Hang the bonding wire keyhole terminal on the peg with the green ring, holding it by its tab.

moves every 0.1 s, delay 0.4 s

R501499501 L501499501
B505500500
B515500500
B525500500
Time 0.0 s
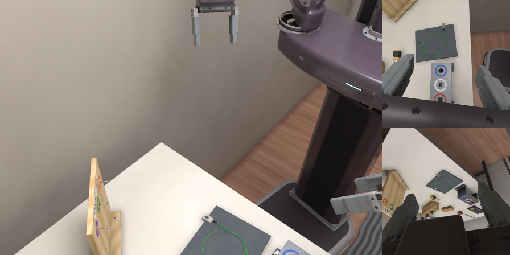C543 R518625468504590457597507524094e561521495 L574638352441573535572527564094e621539369

B527500500
B518500500
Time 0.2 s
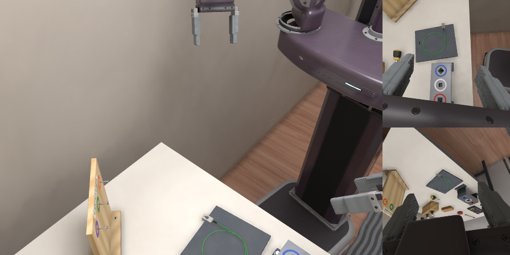C543 R517625468504590457597507524094e561521495 L574638352441573535572527564094e621539368

hold
hold
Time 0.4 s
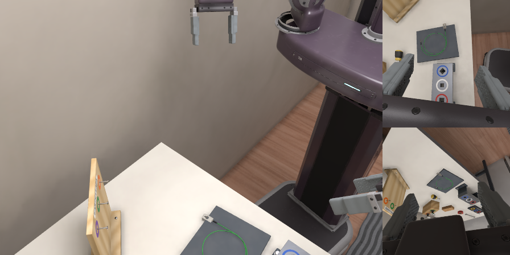C543 R515625465504590456597507524094e557521492 L571638349441573535571527564094e617539365

hold
hold
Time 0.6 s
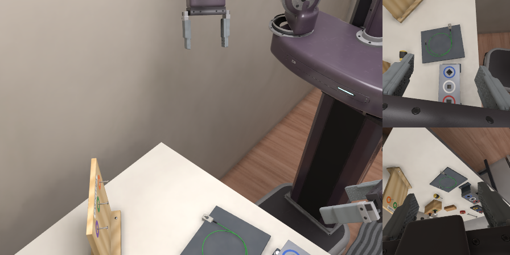C543 R508626460505590457597506524094e554521489 L565639345441573535572526565094e614539363

hold
hold
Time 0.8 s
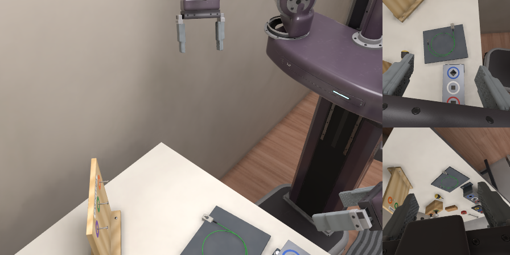C543 R509625461505590457597506524094e554521489 L566639345441573535572527564094e614539363

hold
hold
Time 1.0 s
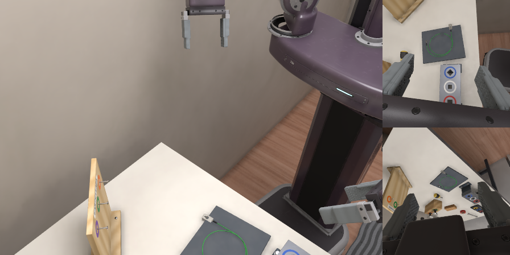C543 R511625463504590456597507524094e554521489 L567638347441573535571527564094e614539363

hold
R501499494500497500500
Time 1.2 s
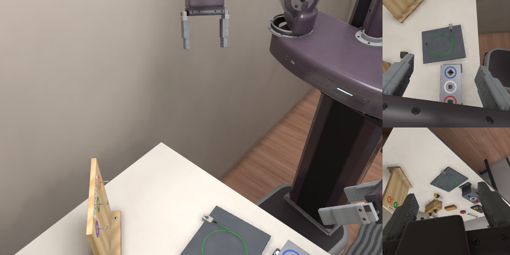C543 R510625461504590457597507524094e554521489 L566638346441573535572527564094e614539363

R498501484500493500500
R497506472500488500500
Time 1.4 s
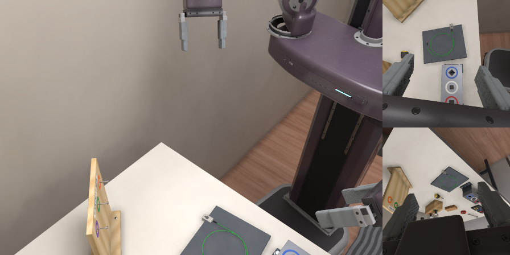C543 R509625461504590457597507524094e554521489 L566639346441573535572527564094e614539363

R496510464500485499500
R496516457501483498500
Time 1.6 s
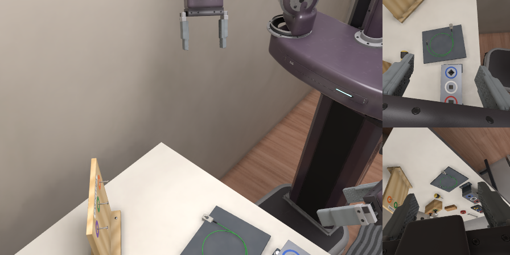C543 R510625461505590457597507525094e553521488 L566638346441573535572527564094e614539363

R496521453501482498500
R497526452501484498500
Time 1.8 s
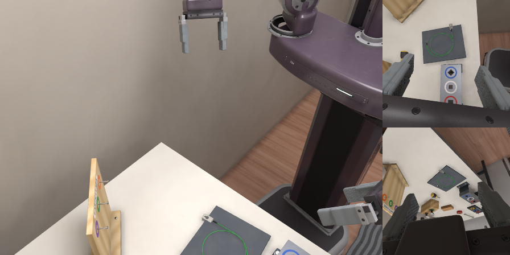C543 R509626455508590458594507533094e550522486 L566638346441573535572527564094e614539363

R497529453501485498500
R497532455501487499500
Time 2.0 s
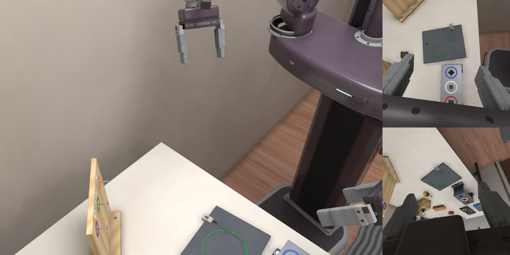C543 R508629446515591460590504544094e544525482 L566638346441573535572527564094e614539363

R497534457501488499500
R498536458501490500500
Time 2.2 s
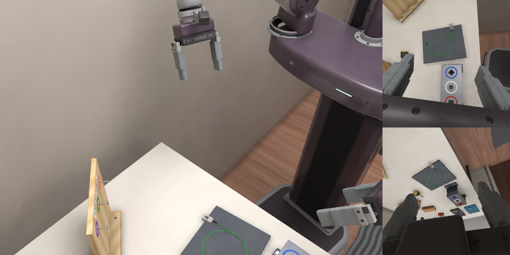C543 R507635436521591464584502555094e536529475 L566638346441573535572527564094e614539363

R498538459500491500500
R498540461500492501500
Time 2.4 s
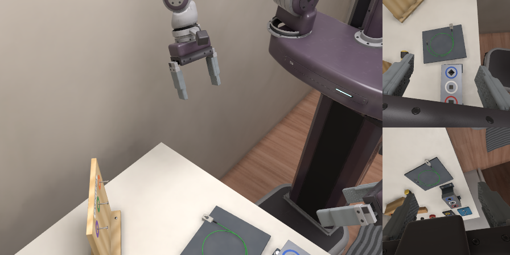C543 R507642427526591468578500563094e530535467 L566638346441573535572527564094e614539363

R499542463500492502500
R500544465500493502500
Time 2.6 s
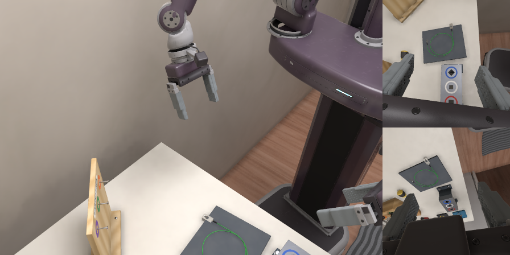C543 R506649418529591472572498569094e526542459 L566638346441573535572527564094e614539363

R501546467499494502500
R502547470499495502500
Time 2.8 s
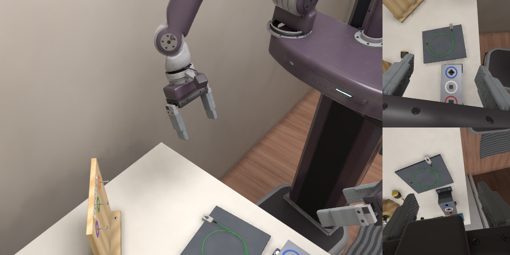C543 R506658410531592474568497573094e522550452 L566638346441573535572527564094e614539363

R503548473498495502500
R504545478498496502500
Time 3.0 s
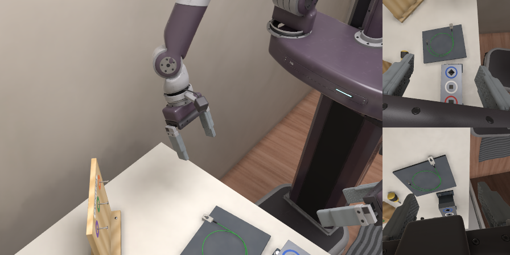C543 R506667402532592477564497577094e520559445 L566638346441573535572527564094e614539363

R505539484499497502500
R505529490499498502500
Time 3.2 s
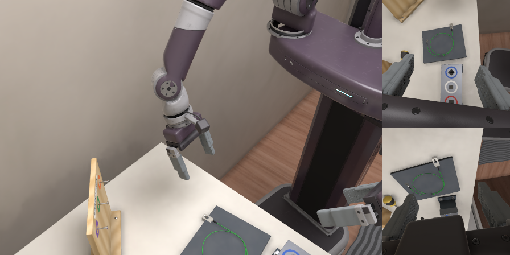C543 R506677396532592478560498580094e519569439 L566638346441573535572527564094e614539363

R504520495
R503510499
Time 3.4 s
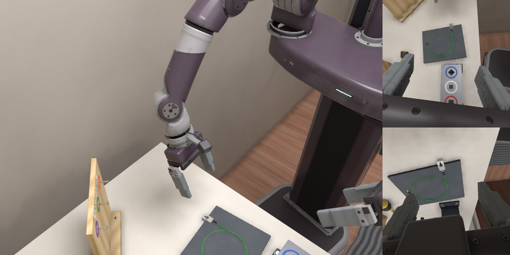C543 R507687391532592479558499582094e519579435 L566638346441573535572527564094e614539363

hold
hold
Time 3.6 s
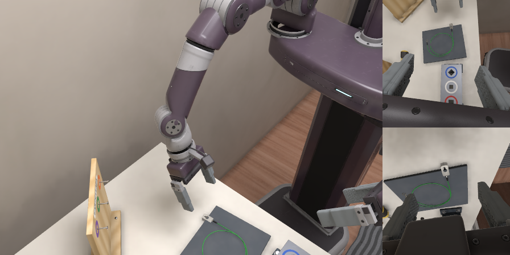C543 R508693388531593480556499583094e519585433 L566638346441573535572527564094e614539363

hold
hold
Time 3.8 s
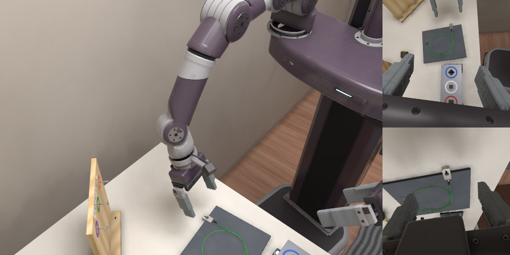C543 R509696387531593479556500583094e520588432 L566638346441573535572527564094e614539363

hold
R500498502
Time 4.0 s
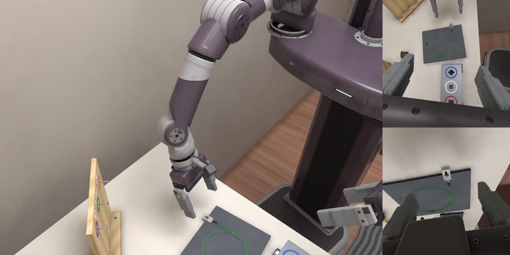C543 R509696387531593479556500583094e520588432 L566638346441573535572527564094e614539363

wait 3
R501507502500499500478
R502516502500499500460
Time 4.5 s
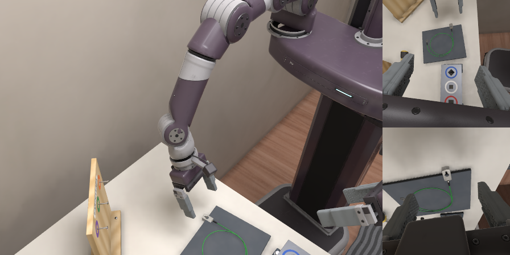C543 R508696388531593479556500583094e520587432 L566638346441573535572527564094e614539363

R505523500500500500460
R507525498500500500470
R508523498
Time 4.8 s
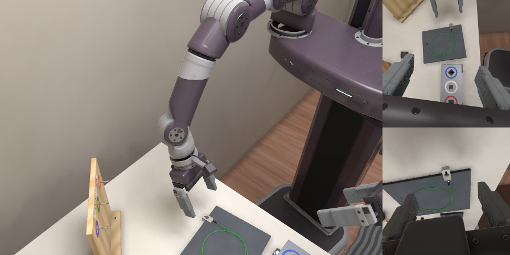C543 R508696388531593479556500583094e519588432 L566638346441573535572527564094e614539363

R507519497
R505514498499500500500
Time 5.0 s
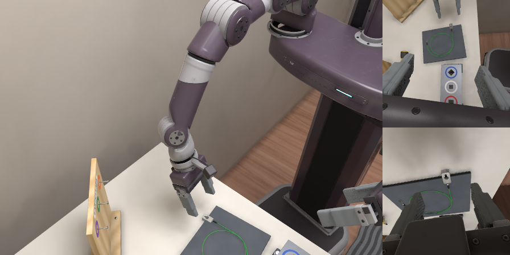C543 R509700388531593479555500583050e520593431 L566638346441573535572527564094e614539363

R504510499
R502505500
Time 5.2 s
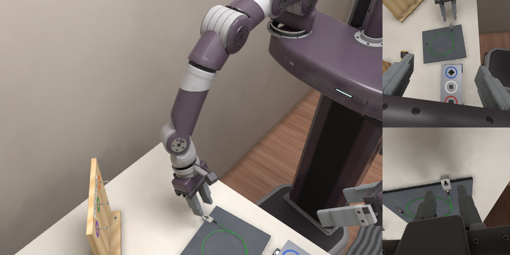C543 R511706387531593480555500583028e520598431 L566638346441573535572527564094e614539363

hold
hold
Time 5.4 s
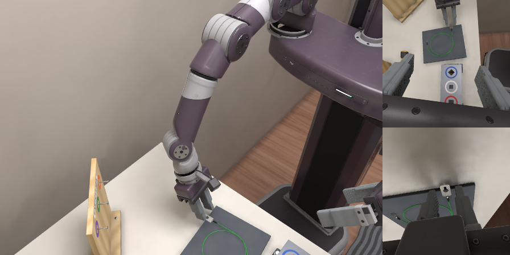C543 R512710386531593480555500583028e521601430 L566638346441573535572527564094e614539363

R500499501500500500472
hold
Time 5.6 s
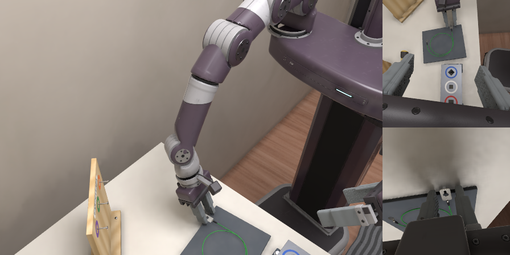C543 R513712386531593479555500583028e521602430 L566638346441573535572527564094e614539363

hold
hold
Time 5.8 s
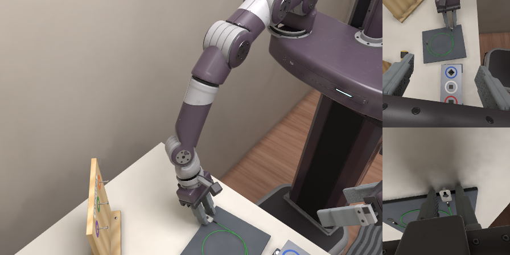C543 R513712386531593479555500583029e521602430 L566638346441573535572527564094e614539363

hold
hold
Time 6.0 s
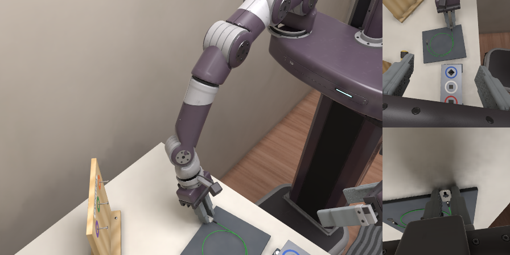C543 R512712386531593479555500583016e521602430 L566638346441573535572527564094e614539363

R500490501
R499480501
R496468502498501501500
R492459503496501502500
R487451503493500505500
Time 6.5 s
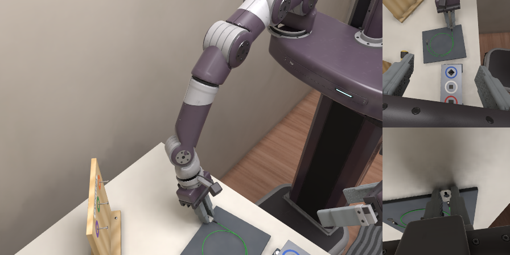C543 R513712386531593480555500583016e521601430 L566638346441573535572527564094e614539363

R484448503491499508500
R483450503490499513500
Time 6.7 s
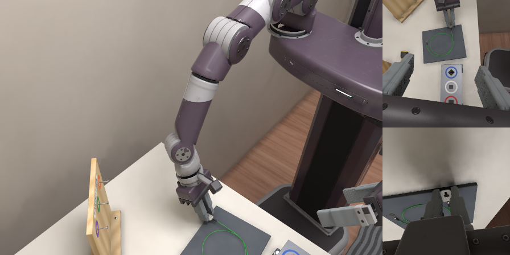C543 R512707386531593479555501583016e521595430 L566638346441573535572527564094e614539363

R484456503489499518500
R488469502489498522500
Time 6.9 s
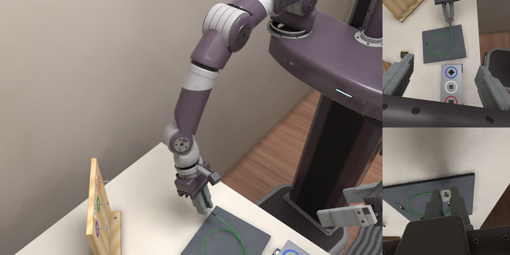C543 R510698386528593475556505583016e521585433 L566638346441573535572527564094e614539363

R492480502491497524500
R493484503492497525500
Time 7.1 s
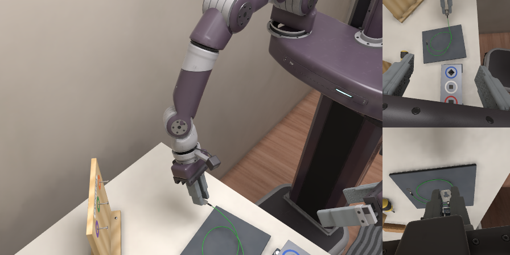C543 R506687386522592468555515582016e522574436 L566638346441573535572527564094e614539363

R492482504493497525500
R488473506496497525500
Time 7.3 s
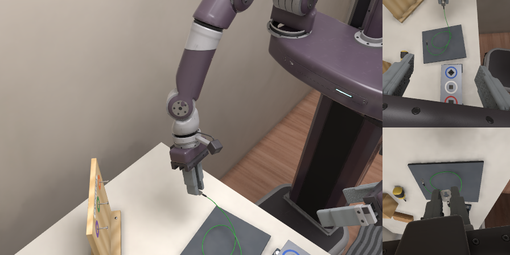C543 R503679386509591460551530581016e526567439 L566638346441573535572527564094e614539363

R482461506500497525500
R477455505504497526500
